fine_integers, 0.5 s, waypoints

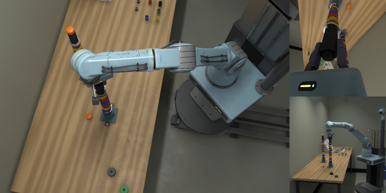R 646 -192 1124, 1 -1 -100, 98 -19 1, 35. Base. Camera 760 268 2211, -21 -27 -94, -80 60 1
64594,-19170,112351,24162,19924,36,3515,0,0,0

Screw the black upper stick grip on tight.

63450,-20422,112334,31058,4904,230,2432,-17,19,-3
